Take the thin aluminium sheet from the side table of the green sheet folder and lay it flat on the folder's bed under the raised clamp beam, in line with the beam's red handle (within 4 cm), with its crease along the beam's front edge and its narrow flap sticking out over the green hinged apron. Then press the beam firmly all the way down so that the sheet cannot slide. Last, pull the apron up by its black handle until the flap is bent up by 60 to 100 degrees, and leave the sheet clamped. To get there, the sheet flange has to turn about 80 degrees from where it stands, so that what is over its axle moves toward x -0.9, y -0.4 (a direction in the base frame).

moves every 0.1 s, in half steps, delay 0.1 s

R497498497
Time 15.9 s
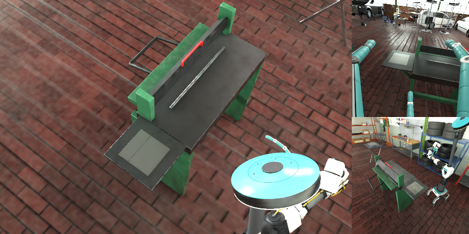C561 R610868402415525547553539575175t500404700i583548700m417548700e714922396

R500492496
R501482492502500501500e495498507
R502466490e499484502
R503450488e501468498
R503436488e506454492
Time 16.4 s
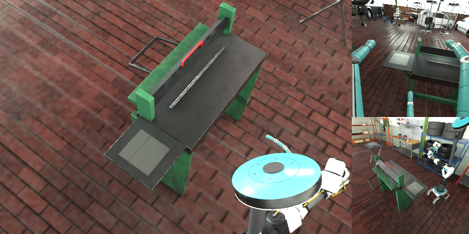C561 R610866402415524547553539575175t500404700i583548700m417548700e715920395

R501424492e510442482
R500424496e512440481
R497430497e508444486
R497436497e505450493
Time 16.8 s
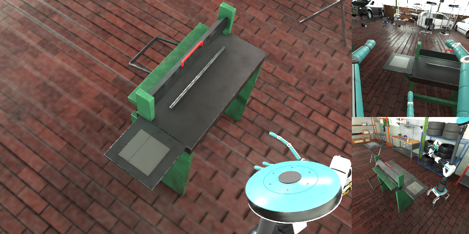C561 R611856401415524547553539576175t500404700i583548700m417548700e718910390

R496438498e502454496
R497438497e502454496
R496442498e500458500
R496446498e499462502
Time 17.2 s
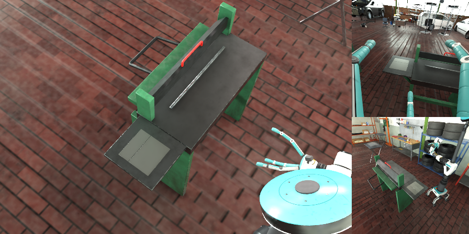C561 R611845401415524547553539576175t500404700i583548700m417548700e720897386

R496448498e498464506
R496448498e498464506
R496448498e498464506
R496448498e498462506
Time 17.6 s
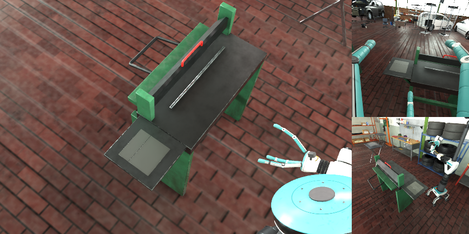C561 R611838401415524547553539576175t500404700i583548700m417548700e721891384

R496448498e498462506
R496450500e497464507
R496456500e492470514
R494466499e484484528
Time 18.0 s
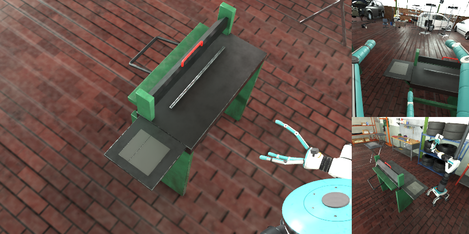C561 R611830402415524547553539575175t500404700i583548700m417548700e723882382

R494480498500500500500e483496530
Re482508527
R496494498
hold
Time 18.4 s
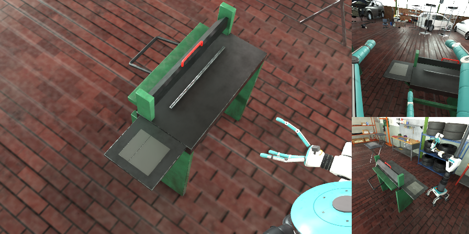C561 R610827402415524547553539575175t500404700i583548700m417548700e722880384

hold
hold
hold
B500504496
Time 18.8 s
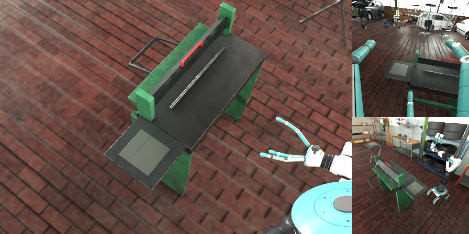C561 R610827402415524547553539575175t500404700i583548700m417548700e722880384

B501511490
B502519483
R489494489501500498500 B503526477
B504532471
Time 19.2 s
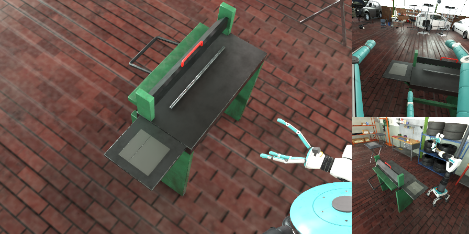C561 R610828399417524551556539573175t500404700i583548700m417548700e720878374

B505538465
R492492493 B506543460
B507548455
B508553450
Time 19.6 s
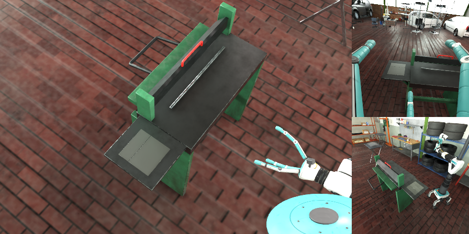C561 R605828392423525559563539567175t500404700i583548700m417548700e715878358

R495492497 B508558446
B509562442
B510566438
B511569436
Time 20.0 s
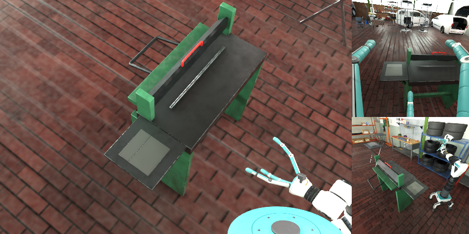C561 R598827381433524570573539556175t500404700i583548700m417548700e702878331

B511571434
B512573432
B512574431
B512574431
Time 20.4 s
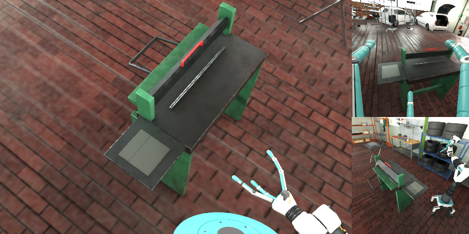C561 R585827368450525583584539538175t500404700i583548700m417548700e672878294

B511573432
B511572433
B511570434
B511568436
